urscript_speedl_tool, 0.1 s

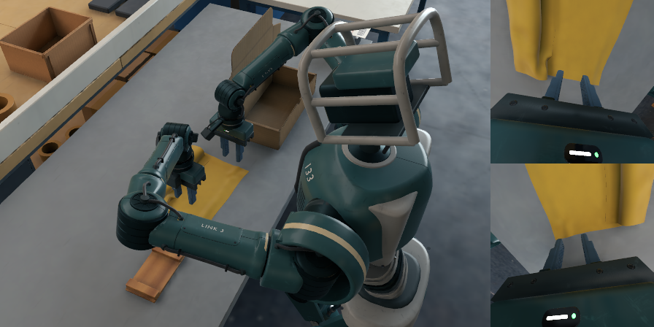R -43 987 993, 0 100 0, -86 0 51, 34. L -162 985 841, 0 100 1, 86 0 -51, 34. Base. Camera 1046, -1 72 70, 100 1 0

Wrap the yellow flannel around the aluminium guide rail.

speedl(in_tool([0.028, -0.034, 0.069, 0.00, 0.00, 0.00]), a=5) # right
rq_move(177) # right
speedl(in_tool([-0.025, 0.148, 0.075, 0.00, 0.00, 0.00]), a=5) # left
rq_move(176) # left
set_base([0.000, 0.000, 0.00])
